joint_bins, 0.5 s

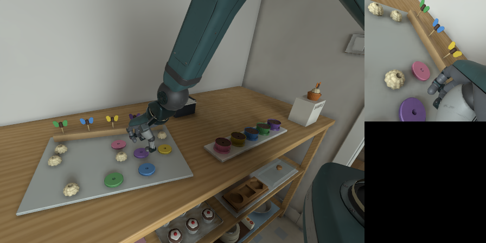R joints 15 36 119 -12 0, 574 -121 857, 0 0 -100, 97 -26 0, 32, tips 15 14 108, 16 79 109, 6 44 75. Torso joints 636. Base. Camera 268 265 1213, 36 -81 -47, -90 -44 7

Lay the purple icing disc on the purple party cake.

128 142 124 118 128 86 128 128 128 128 128 128 128 128 128 128 128 128 128
